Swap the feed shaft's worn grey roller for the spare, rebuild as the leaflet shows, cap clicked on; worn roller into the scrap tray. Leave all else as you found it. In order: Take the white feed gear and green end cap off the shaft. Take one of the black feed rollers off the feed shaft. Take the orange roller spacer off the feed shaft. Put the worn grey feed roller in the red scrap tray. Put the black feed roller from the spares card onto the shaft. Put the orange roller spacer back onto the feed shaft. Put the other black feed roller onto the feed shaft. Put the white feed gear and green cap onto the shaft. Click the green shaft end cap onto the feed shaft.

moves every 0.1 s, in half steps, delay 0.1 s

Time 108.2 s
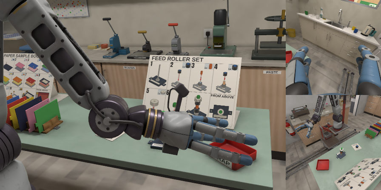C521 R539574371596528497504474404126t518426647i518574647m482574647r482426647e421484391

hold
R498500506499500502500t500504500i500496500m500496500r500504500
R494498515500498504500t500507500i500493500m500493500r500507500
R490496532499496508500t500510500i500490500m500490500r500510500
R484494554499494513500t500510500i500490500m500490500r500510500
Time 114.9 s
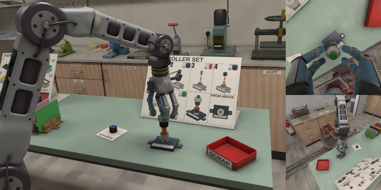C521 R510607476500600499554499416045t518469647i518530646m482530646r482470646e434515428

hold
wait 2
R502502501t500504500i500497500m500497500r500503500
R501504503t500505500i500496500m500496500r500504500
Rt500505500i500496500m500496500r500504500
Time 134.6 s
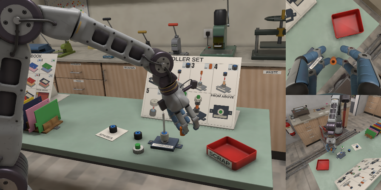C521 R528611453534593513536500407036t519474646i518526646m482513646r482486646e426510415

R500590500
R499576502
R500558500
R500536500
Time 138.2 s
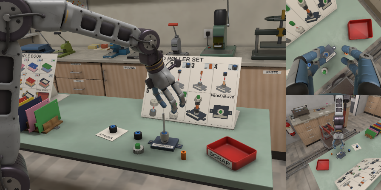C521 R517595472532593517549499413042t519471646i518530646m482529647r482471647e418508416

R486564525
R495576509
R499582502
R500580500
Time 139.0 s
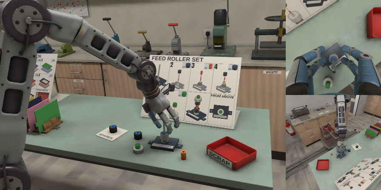C521 R514620479531593520554500416042t519471646i518530646m482529647r482471647e427511423

R500518500
hold
hold
hold
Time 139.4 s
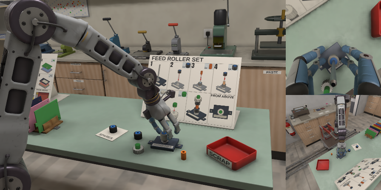C521 R514625479531593520554500416042t519471646i518530646m482529647r482471647e429512425

Rm500491502r500510501
Rm500486498r500514498
Rm500486498r500515498
Rm500484496r500516496
Rm500483494r500517494
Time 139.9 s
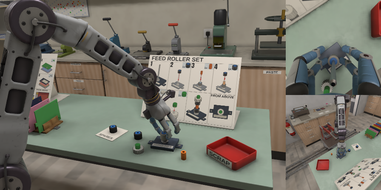C521 R514625479531593520554500416042t519471646i518530646m482522647r482478647e429512425

Rm500482493
Rm500482493
hold
Rm500483494r500517494
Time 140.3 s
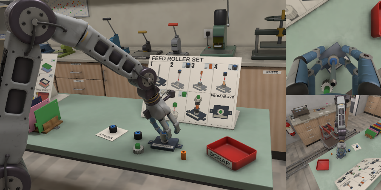C521 R514625479531593520554500416042t519471646i518530646m482521647r482479647e429512425

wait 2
R500486500
R500468500
R500436500
R500414500
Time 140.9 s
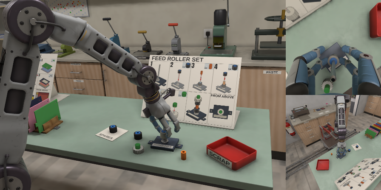C521 R514622479531593520554500416042t519471646i518530646m482521647r482479647e427511424

R498392499
R500388500
R503392499
R508406495
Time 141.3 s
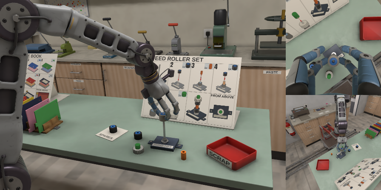C521 R514602479531593520554500416042t519471646i518530646m482521647r482479647e420508419

R530438484
R556470470500504500500
R580498458500506500500
R594508451500508500500
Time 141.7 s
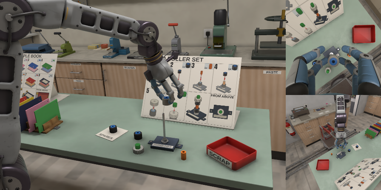C521 R519589476531593520553500415042t519471646i518530646m482521647r482479647e420508417

R602516447500508500500
R603516445498506499500
R601514443498506499500
R601516445498508499500
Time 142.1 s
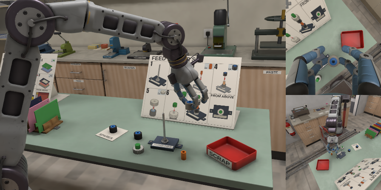C521 R539591465531593518549500413042t519471646i518530646m482521647r482479647e433513419

R599524448501508498500
R592536452501508498500
R573558462
R551578473
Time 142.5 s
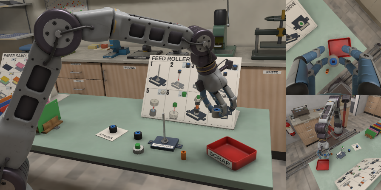C521 R559596455532593516544500410042t519471646i518530646m482521647r482479647e449520419

R527590487
R511590494
R501570498
R501546498
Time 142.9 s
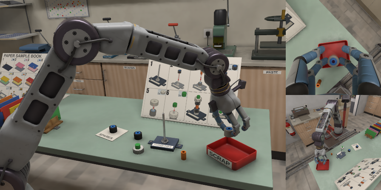C521 R566613451533593516544500410042t519471646i518530646m482521647r482479647e458526419

R500522500
hold
hold
hold
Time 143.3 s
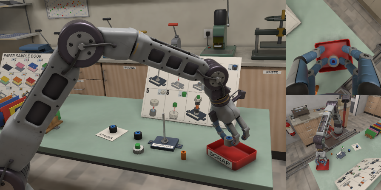C521 R566619451533593516543500410042t519471646i518530646m482521647r482479647e459527419

R500514500
R502532501
R504548501
R504552501500502500500
R504544501
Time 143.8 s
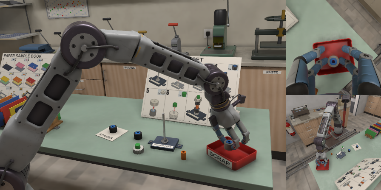C521 R566624451533593516543500410042t519471646i518530646m482521647r482479647e461528420

R502526501
R500510500
hold
hold
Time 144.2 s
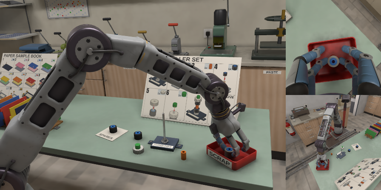C521 R567631451533593516543500410042t519471646i518530646m482521647r482479647e463530421

Rm500506500r500494500
Rm500512500r500489500
Rm500511499r500488500
Rm500510499
Rm500501500r500499500
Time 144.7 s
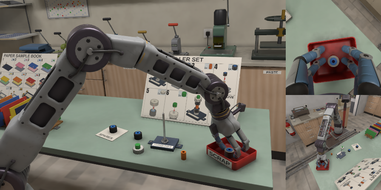C521 R567631451533593516543500410042t519471646i518530646m482531646r482469647e463530421

Rm500497501r500504500
R500502500m500495501
hold
hold
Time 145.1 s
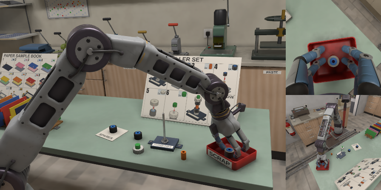C521 R567631451533593516543500410042t519471646i518530646m482529647r482471647e463530421

hold
R500484500m500501499r500499499
R500466500
R500434500r500499500
R500410500m500501500
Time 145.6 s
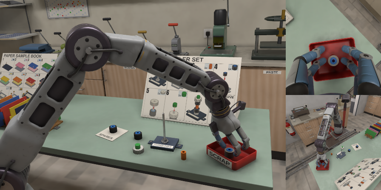C521 R567628451533593516543500410042t519471646i518530646m482528646r482471646e462529420

R495390502
R489390506
R473398515
R456416526500498500500
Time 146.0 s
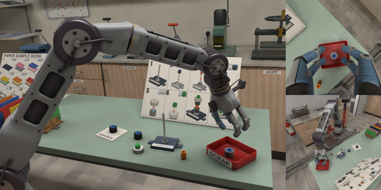C521 R566608452533593516543500410042t519471646i518530646m482529646r482471647e456525419

R435442539499490502500
R422468547499482502500
R409488553499480502500
R402496554500482500500
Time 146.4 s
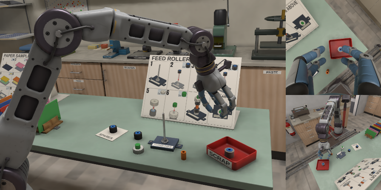C521 R554595459532593517548500412042t519471646i518530646m482529646r482471647e445518419

R400500558500482500500
R400500558499484502500
R400500558499484502500
R399500557499484502500
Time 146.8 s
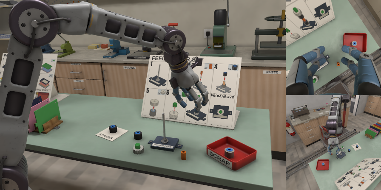C521 R534594470530593521559499419042t519471646i518530646m482529646r482471647e431512420

R399500557499482502500
R400500558501484503500
R400500558501484503500
R400500558499484502500
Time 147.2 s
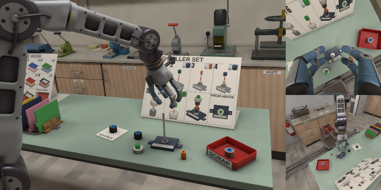C521 R513594482527593523567499426042t519471646i518530646m482529646r482471647e420508419

R400500558499482502500
R400500558502484501500
R400500558502484501500
R400500558499484502500
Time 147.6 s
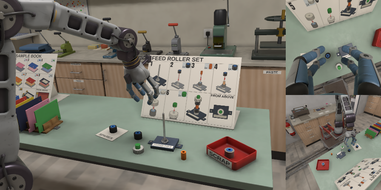C521 R493594493524594526575499434042t519471646i518530646m482529646r482471647e411507417

R400502558499482502500
R404504555501482503500
R420510546501484503500
R439522536499486502500
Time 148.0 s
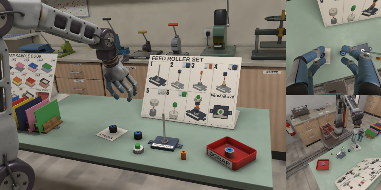C521 R473595505521594529583499444042t519471646i518530646m482529646r482471647e405506416

R450544530499490502500
R458564525
R473584515
R486590508
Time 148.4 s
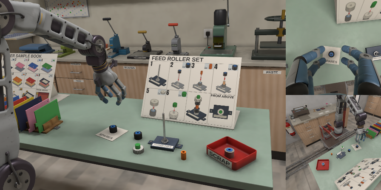C521 R462603511518594529586500449042t519471646i518530646m482529646r482471647e405506419

R497592503
R500580500
R501558498
R501534498
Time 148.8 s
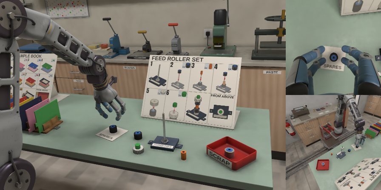C521 R460621512517594529586500449042t519471646i518530646m482529646r482471647e409508426

R500514500
hold
hold
hold
R500512500
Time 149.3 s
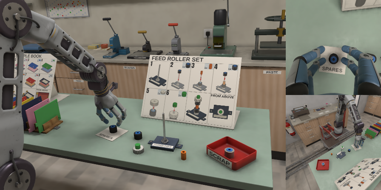C521 R460625512517594530586500449042t519471646i518530646m482529646r482471647e411509429

R500522500
R500530500
R498526499
R500520500
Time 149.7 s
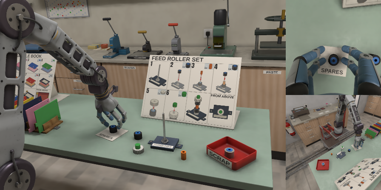C521 R460629512517594530586500449042t519471646i518530646m482529646r482471647e412509430

hold
hold
hold
Rm500491502r500510501
Rm500487499r500514498
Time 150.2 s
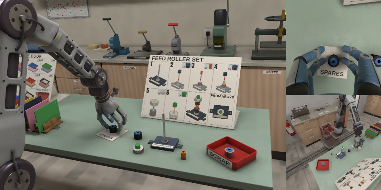C521 R460631512517594530586500449042t519471646i518530646m482529646r482471647e413510432

Rm500486498r500515498
Rm500484496r500516496
Rm500483495r500517495
Rm500482494r500517494
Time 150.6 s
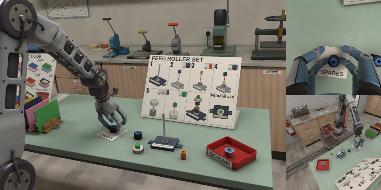C521 R460631512517594530586500449042t519471646i518530646m482522647r482479647e413510432

hold
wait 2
R500486500
R500470500
R498440499
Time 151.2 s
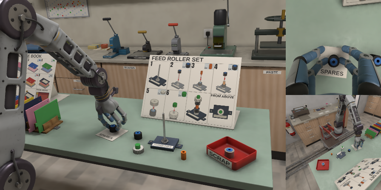C521 R460629512518594530586500449042t519471646i518530646m482522647r482479647e412510431

R500418500
R500398500
R503396499500500500500
R514398492
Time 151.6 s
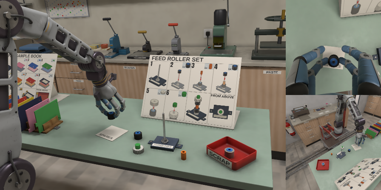C521 R460613512518594530586500449042t519471646i518530646m482522647r482479647e408507423

R525410484
R534434479500504500500
R537456476500510500500
R553476467500518500500
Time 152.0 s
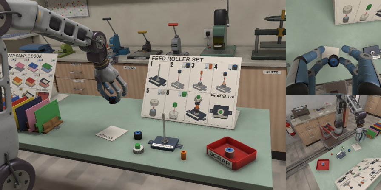C521 R465596509518594530585500448042t519471646i518530646m482522647r482479647e404506416

R573482455500524500500
R587490446498526499500
R593496442498524499500
R593500442498524499500
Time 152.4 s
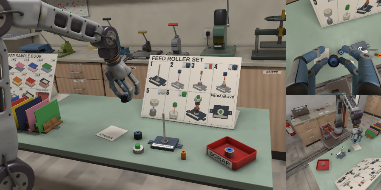C521 R480593500522594526576500435042t519471646i518530646m482522647r482479647e405506415

R594500440500524500500
R593500442501524498500
R593500442499524497500
R581500450498522499500
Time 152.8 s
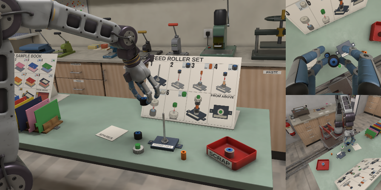C521 R499593488526594523564501423043t519471646i518530646m482522647r482479647e411506416

R567500459498518499500
R547504473501514498500
R531508482501510498500
R517516489
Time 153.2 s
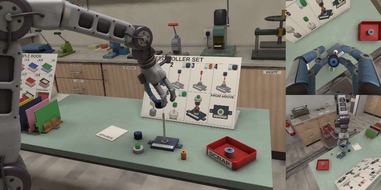C521 R512593480529594519555500416042t519471646i518530646m482522647r482479647e417508418

R511522494
R503518497
hold
hold
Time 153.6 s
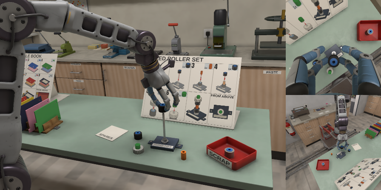C521 R514597479529594519554500416042t519471646i518530646m482522647r482479647e419508418

R500500500
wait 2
R500508500
R500516500
R500522500
R500526500
